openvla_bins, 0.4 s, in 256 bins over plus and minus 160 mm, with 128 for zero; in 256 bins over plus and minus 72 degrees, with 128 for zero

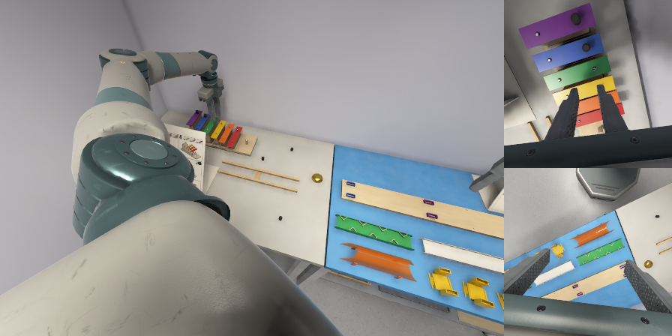R 424 68 300, 0 61 79, -63 -62 47, 128. L -177 -253 978, -1 60 80, 45 -71 54, 32. Base. Head 51 52. Camera 1548, 0 -61 -80

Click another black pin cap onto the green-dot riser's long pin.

128 128 128 128 128 128 255 195 177 119 127 113 108 63 128 128 128 128 128
